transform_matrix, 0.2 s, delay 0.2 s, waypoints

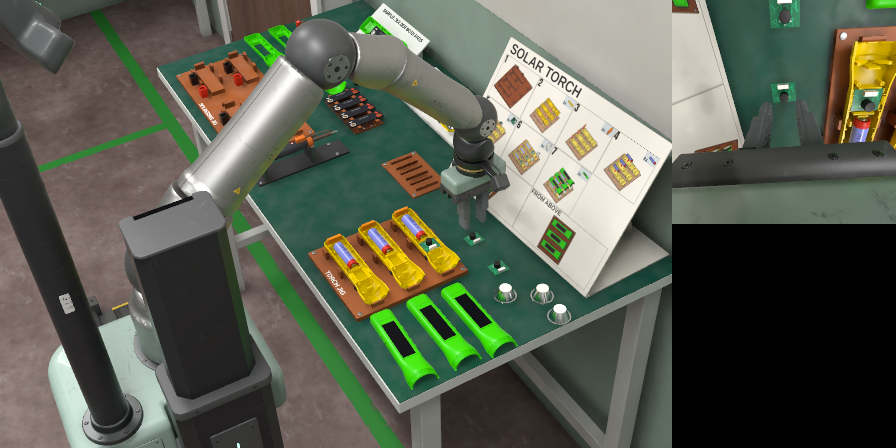R 89 -569 50, 0 0 -100, -6 100 0, 26. Camera -1019 140 1206, 70 -28 -66, -44 -90 -9
matrix: -0.998 -0.063 0.000 0.089 -0.063 0.998 0.004 -0.569 0.000 0.004 -1.000 0.050; gripper: 0.026

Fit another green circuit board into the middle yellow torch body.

matrix: -0.998 -0.062 0.000 0.089 -0.062 0.998 0.001 -0.569 0.000 0.001 -1.000 0.047
